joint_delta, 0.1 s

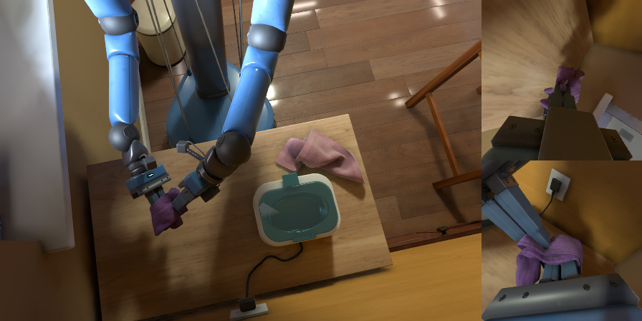R joints 6 -10 102 51 -28 91, 578 -184 279, 92 28 -26, 38 -74 55, 7. L joints -26 16 90 31 -67 53, 558 -141 300, 32 -69 -64, 34 -55 77, 6. Torso joints 833. Base. Camera 678 -6 1151, -23 4 -97, 20 98 0

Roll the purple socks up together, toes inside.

R500500500500500502493 L499501498501502500522 B500500500
